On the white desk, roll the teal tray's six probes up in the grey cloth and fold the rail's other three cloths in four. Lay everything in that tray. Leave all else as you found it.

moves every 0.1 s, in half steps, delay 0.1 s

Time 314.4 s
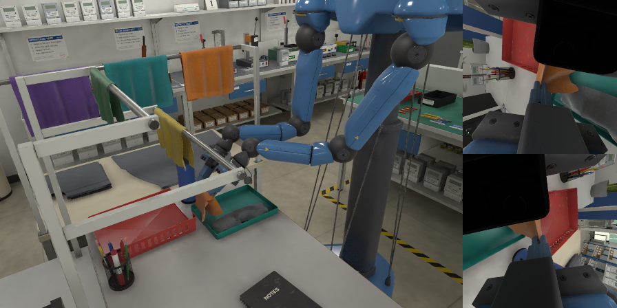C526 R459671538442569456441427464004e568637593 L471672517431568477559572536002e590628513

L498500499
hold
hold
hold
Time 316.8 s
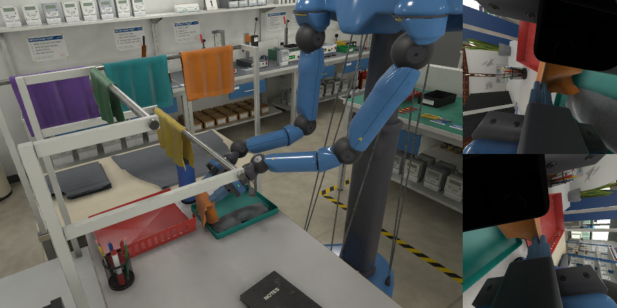C526 R460677536429547447460412476004e574637596 L472678515418547468541588525002e595630513

R512502508 L513502506
R512500508 L512502508
R514500509 L512502508
R514502509 L514502507
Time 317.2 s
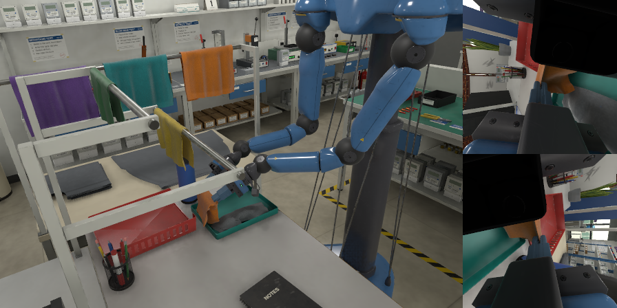C526 R462678538429547447460412475004e577637597 L475679517418547468541588524002e597630513

R515502510 L516500508
R515500510 L515500510
R515500510 L515500510
R515500511 L515502510
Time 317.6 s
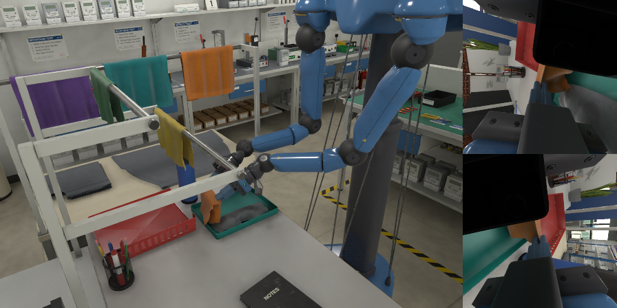C526 R466678540429547447460412476004e581637598 L478679519418547468541588524002e600631513

R515500511 L515500510
R510500507 L510498507
hold
hold
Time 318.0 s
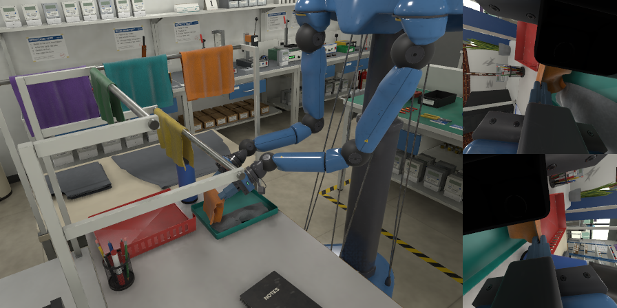C526 R468679541429547447460412476004e584637599 L481679520418547468541588524002e602632513

hold
hold
hold
hold
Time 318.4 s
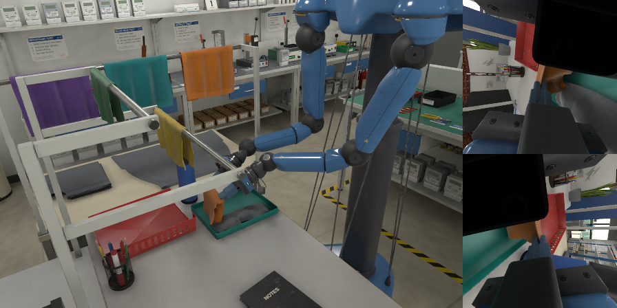C526 R468679541429547447460412476004e584637599 L480679520418547468541588524002e602632513

hold
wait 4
R506502507501500498500 L506502505
R512504512 L511504510501500498500
R514504513504500497500 L514506513502500496500
